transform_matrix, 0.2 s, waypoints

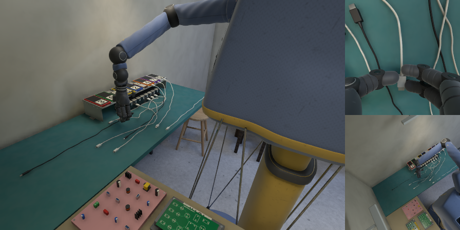R 687 -18 46, 1 5 -100, -92 40 1, 6, tips 0 -18 158, 15 7 160, -15 15 160. Base. Camera -7 686 629, 40 -77 -49, -87 -49 5
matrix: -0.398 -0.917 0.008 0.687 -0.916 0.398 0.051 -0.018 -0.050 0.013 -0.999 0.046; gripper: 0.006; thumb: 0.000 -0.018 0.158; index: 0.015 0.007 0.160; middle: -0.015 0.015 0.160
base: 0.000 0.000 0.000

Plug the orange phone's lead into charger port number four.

matrix: -0.608 -0.794 0.020 0.675 -0.793 0.608 0.048 -0.039 -0.050 0.014 -0.999 0.054; gripper: 0.000; thumb: 0.000 -0.007 0.152; index: 0.015 -0.003 0.154; middle: -0.015 0.005 0.155
